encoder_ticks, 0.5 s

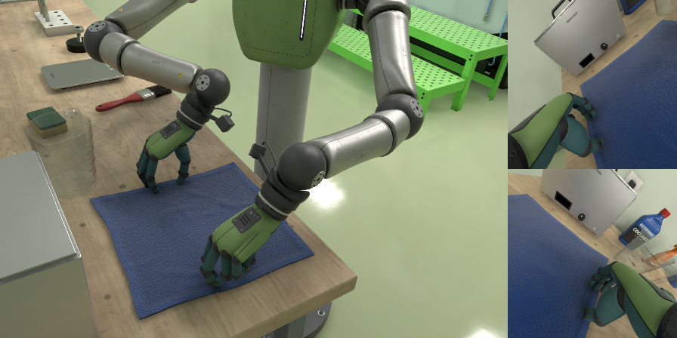R joints 67 22 -84 100 34 -106 111, 545 -81 917, 2 -1 -100, 76 -64 2, 39, tips 14 20 125, 21 75 126, 4 74 126, -12 75 122, -27 77 109. L joints 57 21 -44 61 58 -62 -18, 717 136 917, 3 -2 -100, -77 64 -3, 39, tips 15 -20 125, 23 -74 125, 6 -74 126, -10 -40 66, -22 -39 60. Camera 1219 337 1511, -77 -26 -58, -36 93 5
2815,2302,1087,3183,2430,840,3314,39,14,20,125,21,75,126,4,74,126,-12,75,122,-27,77,109,2693,2285,1544,2744,2706,1347,1847,39,15,-20,125,23,-74,125,6,-74,126,-10,-40,66,-22,-39,60

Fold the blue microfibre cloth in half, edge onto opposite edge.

2811,2300,1082,3179,2426,844,3316,24,15,27,125,21,64,126,4,64,126,-12,66,122,-27,68,109,2691,2284,1545,2739,2708,1350,1843,26,15,-27,124,23,-67,125,6,-66,125,-10,-40,67,-21,-39,60
